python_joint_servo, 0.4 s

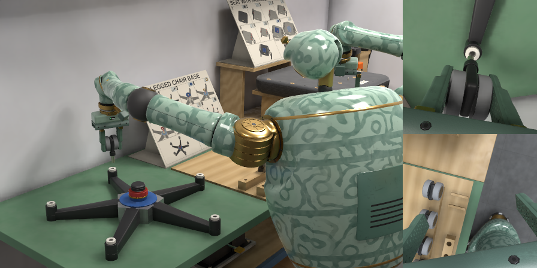R joints 157 62 -113 115 149 -124 132, 477 -330 273, 18 -15 -97, -64 -77 0, 110. L joints 123 40 -118 48 141 -99 33, 674 429 127, 6 -1 -100, 2 100 -1, 42. Torso joints 172. Base. Camera -994 944 758, 84 -43 -32, -45 -89 0
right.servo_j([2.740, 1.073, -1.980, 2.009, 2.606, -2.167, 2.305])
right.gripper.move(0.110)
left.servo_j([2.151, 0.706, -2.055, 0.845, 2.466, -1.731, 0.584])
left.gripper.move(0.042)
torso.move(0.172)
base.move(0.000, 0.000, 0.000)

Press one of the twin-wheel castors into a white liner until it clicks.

right.servo_j([2.740, 1.073, -1.980, 2.008, 2.607, -2.167, 2.305])
left.servo_j([2.129, 0.692, -2.051, 0.811, 2.457, -1.721, 0.571])
left.gripper.move(0.033)
